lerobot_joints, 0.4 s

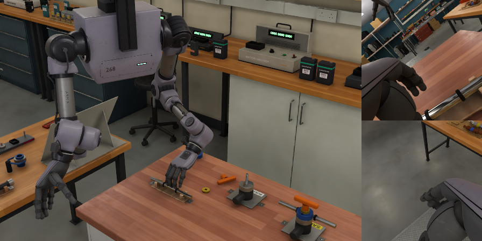R joints 12 6 115 -21 -106 128, 490 -385 1209, 69 5 -73, -42 -78 -45, 96, tips 15 -12 123, 26 105 124, 5 106 125, -16 106 122, -40 102 103. L joints -35 2 121 52 -69 -77, 217 123 978, 10 -24 -97, -39 89 -26, 54, tips 15 -12 124, 24 -81 125, 5 -81 125, -14 -81 122, -35 -82 110. Torso joints 716. Base. Camera 1637 -525 2024, -81 39 -44, 44 90 -2
{"right_j1.pos": 11.6, "right_j2.pos": 5.8, "right_j3.pos": 114.5, "right_j4.pos": -20.8, "right_j5.pos": -106.4, "right_j6.pos": 128.0, "right_grip.pos": 100, "right_thumb_x.pos": 15.0, "right_thumb_y.pos": -12.1, "right_thumb_z.pos": 123.1, "right_index_x.pos": 25.9, "right_index_y.pos": 105.4, "right_index_z.pos": 124.4, "right_middle_x.pos": 5.0, "right_middle_y.pos": 106.3, "right_middle_z.pos": 125.3, "right_ring_x.pos": -16.1, "right_ring_y.pos": 106.2, "right_ring_z.pos": 121.7, "right_little_x.pos": -39.7, "right_little_y.pos": 102.0, "right_little_z.pos": 103.2, "left_j1.pos": -34.9, "left_j2.pos": 1.7, "left_j3.pos": 120.9, "left_j4.pos": 52.0, "left_j5.pos": -68.8, "left_j6.pos": -77.4, "left_grip.pos": 56, "left_thumb_x.pos": 15.5, "left_thumb_y.pos": -12.2, "left_thumb_z.pos": 124.4, "left_index_x.pos": 23.6, "left_index_y.pos": -80.9, "left_index_z.pos": 125.4, "left_middle_x.pos": 5.0, "left_middle_y.pos": -80.9, "left_middle_z.pos": 125.5, "left_ring_x.pos": -13.8, "left_ring_y.pos": -80.7, "left_ring_z.pos": 121.7, "left_little_x.pos": -35.3, "left_little_y.pos": -81.6, "left_little_z.pos": 109.7, "t1.pos": 716.2, "forward.pos": 0.0, "left.pos": 0.0, "turn_left.pos": 0.0}

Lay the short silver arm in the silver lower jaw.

{"right_j1.pos": 11.6, "right_j2.pos": 5.8, "right_j3.pos": 114.6, "right_j4.pos": -20.8, "right_j5.pos": -106.4, "right_j6.pos": 128.0, "right_grip.pos": 100, "right_thumb_x.pos": 15.0, "right_thumb_y.pos": -12.0, "right_thumb_z.pos": 123.1, "right_index_x.pos": 25.9, "right_index_y.pos": 105.4, "right_index_z.pos": 124.4, "right_middle_x.pos": 5.0, "right_middle_y.pos": 106.3, "right_middle_z.pos": 125.3, "right_ring_x.pos": -16.1, "right_ring_y.pos": 106.1, "right_ring_z.pos": 121.8, "right_little_x.pos": -39.7, "right_little_y.pos": 102.0, "right_little_z.pos": 103.2, "left_j1.pos": -33.9, "left_j2.pos": 0.5, "left_j3.pos": 117.6, "left_j4.pos": 51.6, "left_j5.pos": -67.4, "left_j6.pos": -80.2, "left_grip.pos": 42, "left_thumb_x.pos": 14.5, "left_thumb_y.pos": -18.5, "left_thumb_z.pos": 124.4, "left_index_x.pos": 23.3, "left_index_y.pos": -72.8, "left_index_z.pos": 125.4, "left_middle_x.pos": 5.0, "left_middle_y.pos": -72.8, "left_middle_z.pos": 125.5, "left_ring_x.pos": -13.5, "left_ring_y.pos": -72.7, "left_ring_z.pos": 121.7, "left_little_x.pos": -33.9, "left_little_y.pos": -76.8, "left_little_z.pos": 109.7, "t1.pos": 716.2, "forward.pos": -0.2, "left.pos": 0.1, "turn_left.pos": 0.0}
